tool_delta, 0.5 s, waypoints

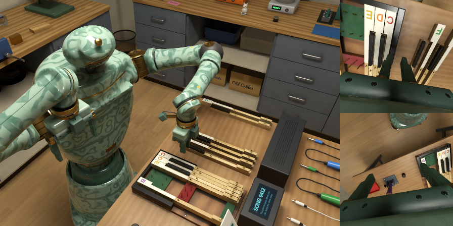R -265 601 552, 0 100 0, 64 0 77, 110. L 52 805 720, 0 100 -2, 50 1 87, 22. Base. Camera 1707, 0 66 75, 100 1 0

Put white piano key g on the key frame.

R500500500500500500500 L502698497499501500500 B500500500
